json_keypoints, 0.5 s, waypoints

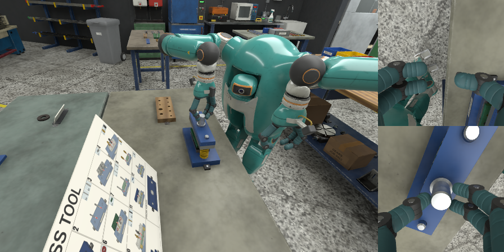R 400 43 157, 1 -1 -100, -100 -5 -1, 23, tips 0 -21 145, 12 22 146, -12 17 145. L 348 330 176, 0 0 -100, 89 -45 0, 30, tips 0 24 130, 12 -23 131, -12 -23 131. Base. Camera 834 517 553, -51 -65 -57, -80 60 3
{"right": {"points": [398.1, 43.7, 276.7, 421.2, 43.6, 157.0, 378.0, 41.5, 156.5], "thumb": [0.0, -20.9, 144.7], "index": [11.5, 22.1, 146.4], "middle": [-11.5, 16.8, 145.1]}, "left": {"points": [348.0, 330.5, 295.9, 369.9, 318.8, 175.8, 325.3, 341.1, 175.9], "thumb": [0.0, 23.9, 129.7], "index": [11.5, -23.1, 130.8], "middle": [-11.5, -23.3, 131.1]}, "base": [0.0, 0.0, 0.000]}

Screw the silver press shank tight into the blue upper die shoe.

{"right": {"points": [395.9, 45.6, 276.9, 408.3, 63.8, 157.1, 388.0, 26.7, 156.8], "thumb": [0.0, -19.5, 144.4], "index": [11.5, 22.3, 147.1], "middle": [-11.5, 17.4, 144.7]}, "left": {"points": [347.9, 330.5, 296.0, 369.9, 318.8, 175.9, 325.2, 341.1, 176.0], "thumb": [0.0, 24.4, 129.7], "index": [11.5, -23.5, 130.9], "middle": [-11.5, -23.9, 131.0]}, "base": [0.1, 0.1, 0.000]}
